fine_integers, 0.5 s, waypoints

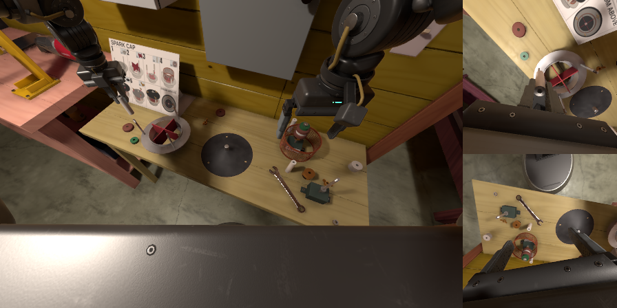R 347 -170 345, 0 0 -100, 0 100 0, 110. L 587 407 244, 1 1 -100, 26 -96 -1, 20. Base. Camera 118 1 620, 53 0 -85, 0 -100 0
34690,-17030,34454,4,-31410,-30,11000,58660,40736,24364,-31062,-4148,-135,1997,0,0,0

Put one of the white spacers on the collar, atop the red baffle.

34714,-17055,34480,2,-31420,-34,11000,56557,38728,23377,-31148,-4154,22,1695,-3,0,-1
